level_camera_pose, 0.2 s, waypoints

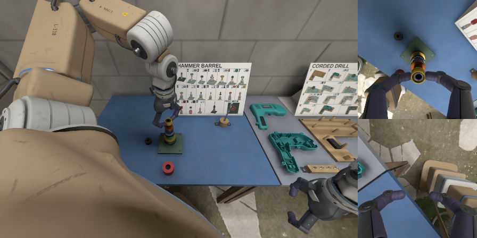R 335 442 50, 0 100 0, -58 0 -81, 46, tips 0 -32 130, 0 31 131. L -45 375 318, 0 100 1, 72 -1 70, 23, tips 0 22 130, 0 -18 131. Base. Head 43 48. Camera 542, 0 74 67, 100 0 0
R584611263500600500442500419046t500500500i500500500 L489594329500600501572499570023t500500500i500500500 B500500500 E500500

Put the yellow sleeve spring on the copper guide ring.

R584611263499600501442500419046 L489598330500600500572500570009t500495498i500508497 E499500
